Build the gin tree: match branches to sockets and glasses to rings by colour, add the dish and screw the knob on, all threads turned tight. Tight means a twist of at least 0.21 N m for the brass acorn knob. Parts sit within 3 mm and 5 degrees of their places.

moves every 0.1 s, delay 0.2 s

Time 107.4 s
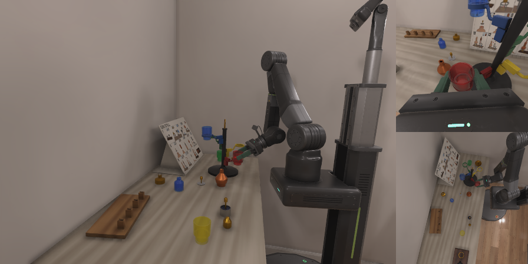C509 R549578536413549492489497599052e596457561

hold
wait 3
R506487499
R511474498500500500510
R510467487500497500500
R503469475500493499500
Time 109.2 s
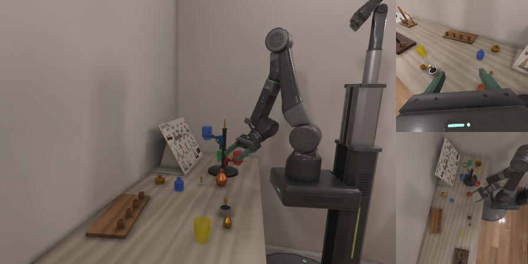C509 R536567493424553462454498589082e586442518

R484511448499489499500
R484512449500489500500
R484512449500490500500
R484512448500490500500
R485512448500490500500
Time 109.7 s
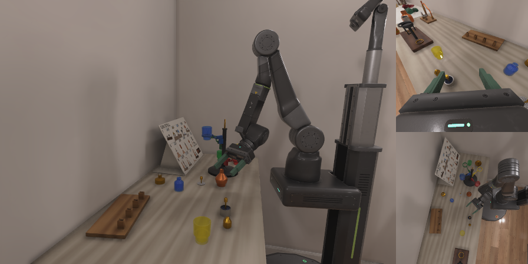C509 R525573464434553447437499578082e568448505

R485512449500490500500
R485512450499490500500
R485512450499490500500
R485512450500490500500
R486511452500490500500
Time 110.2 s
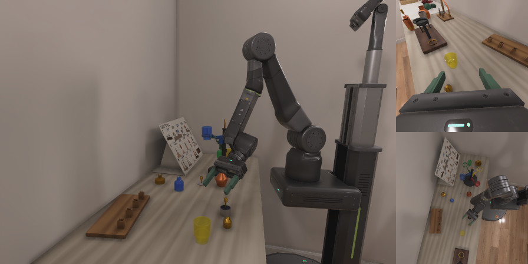C509 R516579436445553436424500565082e557455487

R489508461499492500500
R493506473499495500500
R497502487
R500500497
hold
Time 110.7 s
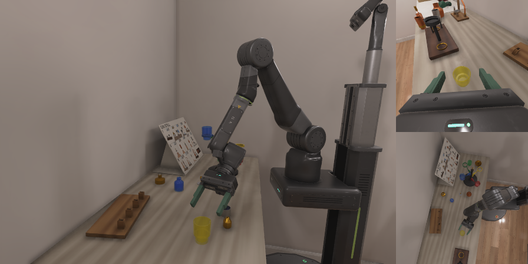C509 R508585413456553428415500552082e552463473

hold
hold
hold
R501498503
hold
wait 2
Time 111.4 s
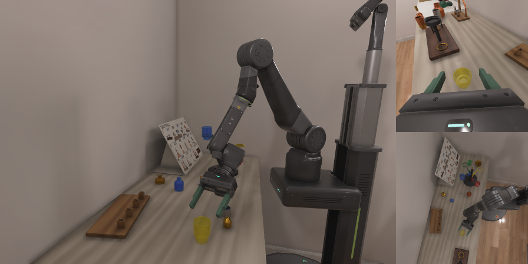C509 R508585412456553427415500552082e552463472

R500508498500499500500
R498517495
R496522492
R496522491501500501500
R497519492
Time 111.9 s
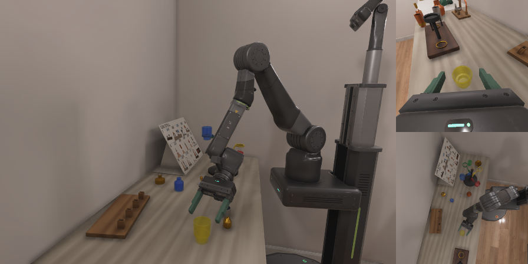C509 R507590411457553427414500551082e549466471

R498514494
R499507498
hold
R501499501
R501499501499500500460
